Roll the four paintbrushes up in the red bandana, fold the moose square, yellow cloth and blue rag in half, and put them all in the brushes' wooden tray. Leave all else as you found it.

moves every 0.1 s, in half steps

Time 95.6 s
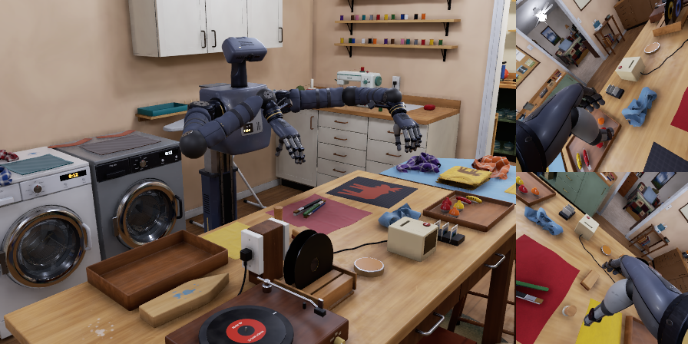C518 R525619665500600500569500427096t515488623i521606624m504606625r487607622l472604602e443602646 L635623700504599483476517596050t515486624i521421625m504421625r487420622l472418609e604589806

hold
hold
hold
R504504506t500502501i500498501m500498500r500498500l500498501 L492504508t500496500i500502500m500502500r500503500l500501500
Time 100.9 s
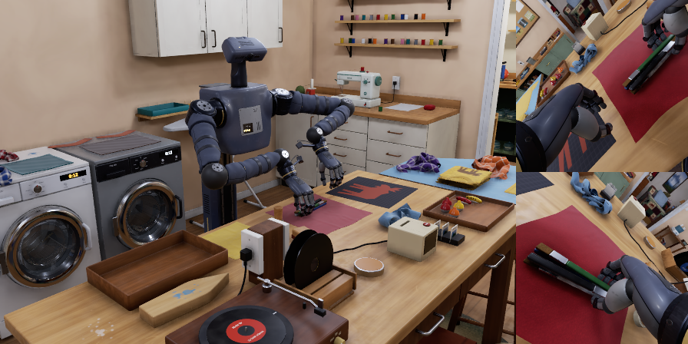C518 R540681692500600500573500432034t515522625i521571626m504571626r488571622l473572609e458635658 L570672740502600497444504583032t515477624i520430626m504430625r487429622l472427609e600607828

R494500504500504500500t500501500i500498500m500499500
R494500506500504500500t500504499i500496499m500497499
R494500506500504500500t501509498i500494499m500497499
R496500506500504500500t500502500i500500499m500499500
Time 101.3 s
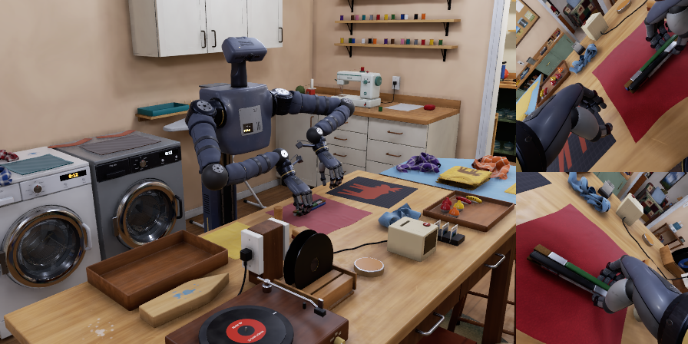C518 R539681693500600500571500430027t515526624i521567625m504568625r488569622l473572609e458635659 L570672740502600497444504583032t515477624i520430626m504430625r487429622l472427609e600607828

R496500506500504500500i500502500
R494500504500504500500m500501500
R494500504500504500500
hold
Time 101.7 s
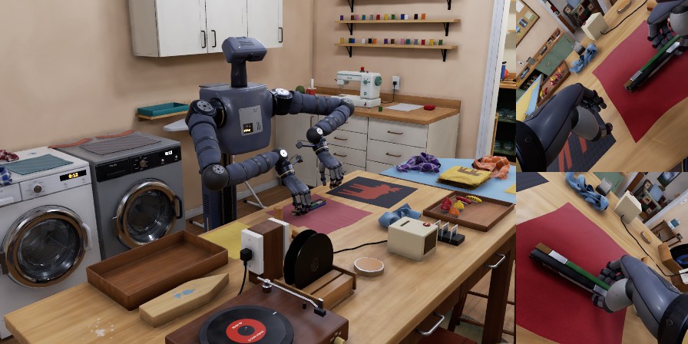C518 R538681694500600500569500428029t515525625i521569625m504569625r488569622l473572609e459636659 L570672740502600497444504583032t515477624i520430626m504430625r487429622l472427609e600607828

hold
hold
R500492500t500497500i500503500m500503500r500503500l500503500 L498502500t500502500i501498499m500499500r500499500l500499500
R500482500 L496504500
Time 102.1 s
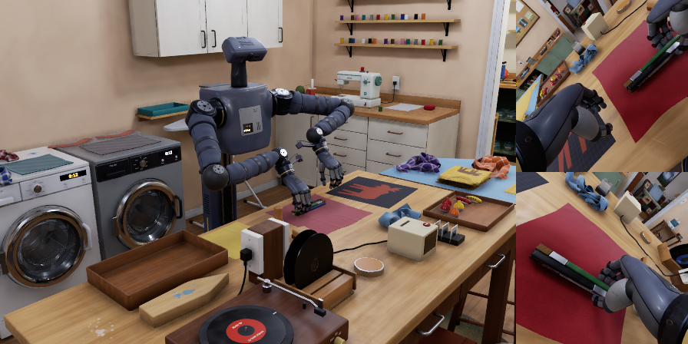C518 R538680694500600500569500428032t515523625i521571625m504571625r488571622l473573609e459636659 L570672740502600497444504583033t515478624i521429625m504429625r487428622l472426609e600607828

R500474500m500502500 L492504498i500498500m500499500
R498470500 L486506495
R488470503500496500500 L476510493e506510472
R476472505498494500500 L468512490e506514462
